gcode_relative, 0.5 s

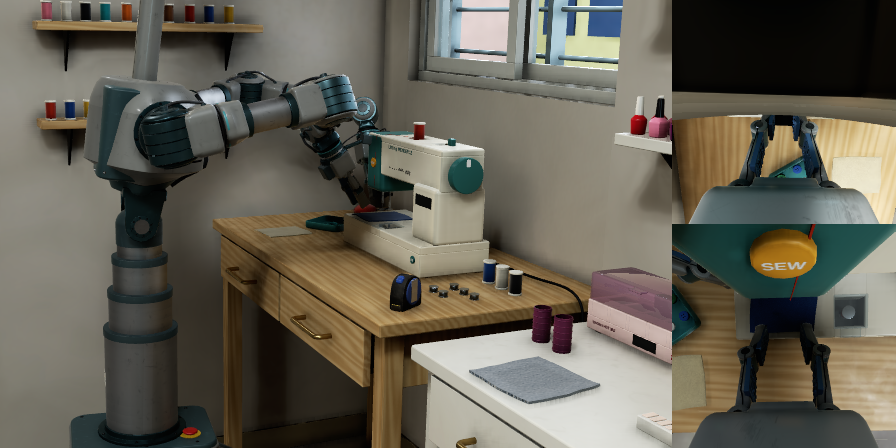R 550 144 124, 52 8 -85, 15 -99 1, 40. L 625 217 127, 5 -43 -90, -99 -14 1, 18. Camera -165 -2113 556, 27 94 -20, 96 -28 2

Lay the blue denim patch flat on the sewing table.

T1 G91 G1 X18.2 Y7.6 Z-28.0 A0.2 B-0.4 C-0.5 S19.6
T2 G91 G1 X0.0 Y-0.1 Z0.0 A0.0 B0.0 C0.0 S0.0
